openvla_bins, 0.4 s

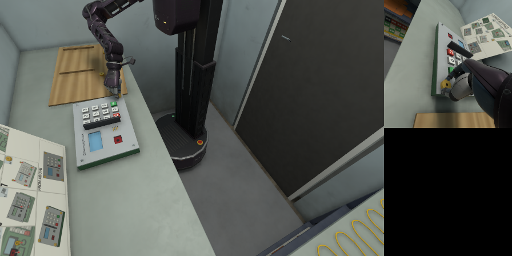R -351 -161 886, -7 64 76, -8 76 -64, 7, tips 10 27 103, 13 56 105, 5 37 53, -8 36 47, -18 35 43. Base. Camera 1501, 7 -64 -77

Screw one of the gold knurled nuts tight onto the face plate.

130 125 126 127 129 127 39 115 93 149 119 167 151 128 128 128 128 128 128 128 128 128 128 128 128
